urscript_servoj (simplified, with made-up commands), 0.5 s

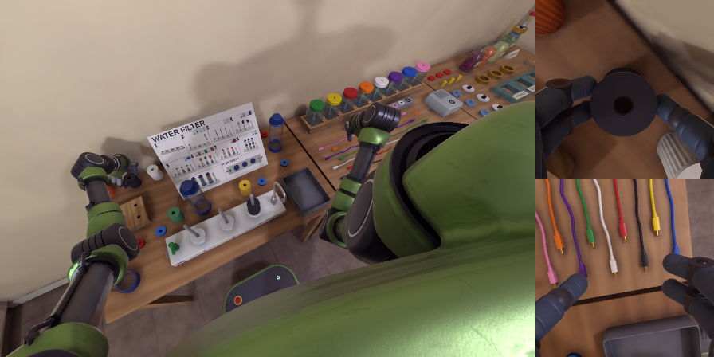R joints 49 11 119 17 -93 137, 401 -581 194, -5 -24 -97, -100 9 3, 61, tips 0 -39 145, 12 38 146, -12 38 146. L joints 10 40 48 32 -59 106, 773 308 54, 18 16 -97, 65 -76 0, 45, tips 0 31 146, 12 -30 147, -12 -31 147. Torso joints 661. Base. Camera 94 -31 830, 45 -23 -87, -45 -89 0
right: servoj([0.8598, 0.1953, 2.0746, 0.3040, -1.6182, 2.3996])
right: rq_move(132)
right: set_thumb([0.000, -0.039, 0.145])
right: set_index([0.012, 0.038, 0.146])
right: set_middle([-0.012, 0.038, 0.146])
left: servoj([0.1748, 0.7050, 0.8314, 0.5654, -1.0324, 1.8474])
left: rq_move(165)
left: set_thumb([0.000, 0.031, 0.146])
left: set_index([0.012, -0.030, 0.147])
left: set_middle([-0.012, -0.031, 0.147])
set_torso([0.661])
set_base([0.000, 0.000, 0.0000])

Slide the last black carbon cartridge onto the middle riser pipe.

right: servoj([0.8610, 0.1949, 2.0754, 0.3050, -1.6186, 2.3991])
right: set_thumb([0.000, -0.040, 0.145])
right: set_index([0.012, 0.039, 0.146])
right: set_middle([-0.012, 0.039, 0.146])
left: servoj([0.1569, 0.6215, 1.1136, 0.5062, -1.1936, 1.9715])
left: rq_move(201)
left: set_thumb([0.000, 0.015, 0.141])
left: set_index([0.012, -0.018, 0.144])
left: set_middle([-0.012, -0.018, 0.144])
set_base([0.000, 0.000, -0.0003])
